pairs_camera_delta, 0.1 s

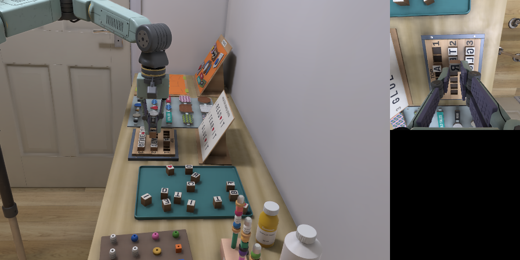R -118 -11 949, -6 90 44, -100 -3 -8, 18. Base. Camera 493, 6 -89 -44

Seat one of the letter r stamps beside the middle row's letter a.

position x=+1 y=-6 z=+29 rotation rx=+0.6 ry=-1.1 rz=-0.3 grip=-8 | base forward=+0 left=+0 turn_left=+0.0
